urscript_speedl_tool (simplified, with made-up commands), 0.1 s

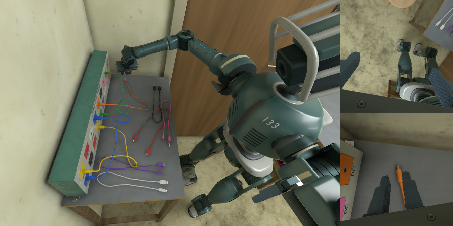R -174 662 834, -21 87 44, 90 0 44, 20. L 229 296 15, 0 100 0, -34 0 94, 110. Base. Camera 740, 12 76 63, 99 -15 0

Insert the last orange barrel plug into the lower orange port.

right: speedl(in_tool([-0.038, 0.003, 0.070, 0.00, 0.00, 0.00]), a=5)
right: rq_move(207)
left: speedl(in_tool([0.000, 0.000, 0.000, 0.00, 0.00, 0.00]), a=5)
left: rq_move(0)
set_base([0.000, 0.000, 0.00])
